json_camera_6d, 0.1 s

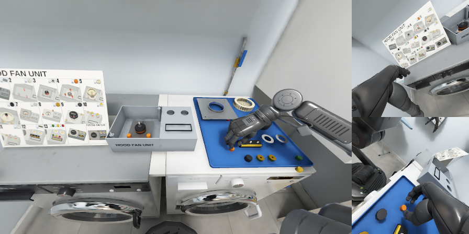R 245 111 483, -5 74 67, -98 8 -16, 23, tips 15 27 124, 24 66 125, 6 66 125, -10 40 66, -21 39 60. L -499 144 164, -5 74 67, 25 66 -71, 96, tips 15 12 123, 21 -106 124, 4 -106 125, -13 -107 122, -28 -104 102. Base. Head -20 35. Camera 444, 5 -74 -67
{"right": {"position": [0.245, 0.111, 0.483], "rotation": [0.171, 0.670, -0.722, -0.984, 0.079, -0.159], "gripper": 0.023, "thumb": [0.015, 0.027, 0.124], "index": [0.024, 0.066, 0.125], "middle": [0.006, 0.066, 0.125], "ring": [-0.010, 0.040, 0.066], "little": [-0.021, 0.039, 0.060]}, "left": {"position": [-0.499, 0.144, 0.164], "rotation": [0.966, -0.137, 0.217, 0.253, 0.659, -0.708], "gripper": 0.096, "thumb": [0.015, 0.012, 0.123], "index": [0.021, -0.106, 0.124], "middle": [0.004, -0.106, 0.125], "ring": [-0.013, -0.107, 0.122], "little": [-0.028, -0.104, 0.102]}, "base": [0.000, 0.000, 0.000], "head": [-0.350, 0.610]}

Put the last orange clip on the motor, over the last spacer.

{"right": {"position": [0.244, 0.125, 0.495], "rotation": [0.170, 0.671, -0.721, -0.984, 0.079, -0.159], "gripper": 0.023, "thumb": [0.015, 0.027, 0.124], "index": [0.024, 0.066, 0.125], "middle": [0.006, 0.065, 0.125], "ring": [-0.010, 0.040, 0.065], "little": [-0.021, 0.039, 0.060]}, "left": {"position": [-0.499, 0.144, 0.164], "rotation": [0.966, -0.138, 0.217, 0.253, 0.659, -0.709], "gripper": 0.096, "thumb": [0.015, 0.012, 0.123], "index": [0.021, -0.106, 0.124], "middle": [0.004, -0.106, 0.125], "ring": [-0.013, -0.107, 0.122], "little": [-0.028, -0.104, 0.102]}, "base": [0.000, 0.000, 0.000], "head": [-0.350, 0.610]}
